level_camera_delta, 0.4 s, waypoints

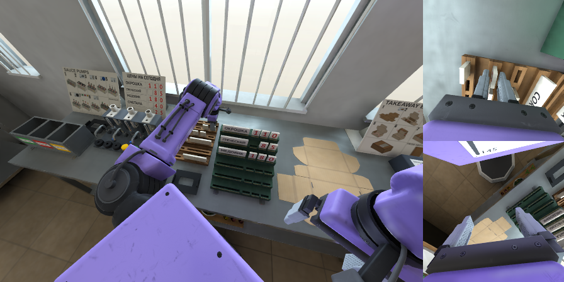R 197 313 24, 0 100 0, -73 0 68, 94. L 10 646 635, 0 100 0, -21 0 -98, 22. Base. Head 43 51. Camera 694, 0 78 63, 100 0 0

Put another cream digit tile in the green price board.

R500500500 L500500500500500500478 B500500500
